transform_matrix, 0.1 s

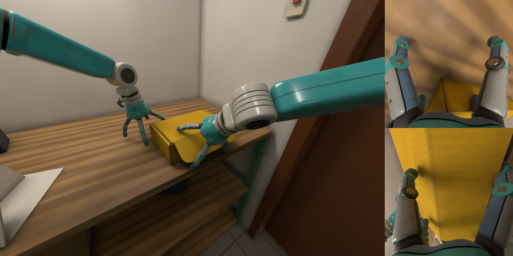R 513 -38 908, 57 39 -72, -82 31 -48, 126, tips 0 -76 122, 91 0 111, 0 94 110, -76 0 122. L 614 164 887, 16 -15 -98, 96 23 13, 126, tips 0 85 116, 84 0 116, 0 -85 116, -84 0 116. Base. Head -2 29. Camera 167 -3 1146, 87 -3 -49, -3 -100 0
right matrix: -0.036 -0.817 0.575 0.513 -0.866 0.313 0.391 -0.038 -0.499 -0.484 -0.719 0.908; gripper: 0.126; thumb: 0.000 -0.076 0.122; index: 0.091 0.000 0.111; middle: 0.000 0.094 0.110; ring: -0.076 0.000 0.122
left matrix: -0.204 0.965 0.165 0.614 0.962 0.229 -0.148 0.164 -0.180 0.128 -0.975 0.887; gripper: 0.126; thumb: 0.000 0.085 0.116; index: 0.084 0.000 0.116; middle: 0.000 -0.085 0.116; ring: -0.084 0.000 0.116
base: 0.000 0.000 0.000
head: -0.029 0.515

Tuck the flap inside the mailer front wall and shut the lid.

right matrix: -0.025 -0.807 0.590 0.522 -0.860 0.319 0.400 -0.034 -0.510 -0.497 -0.702 0.912; thumb: 0.000 -0.075 0.122; middle: 0.000 0.092 0.111
left matrix: -0.198 0.966 0.164 0.613 0.964 0.223 -0.148 0.163 -0.180 0.129 -0.975 0.887; ring: -0.087 0.000 0.115
head: -0.026 0.514
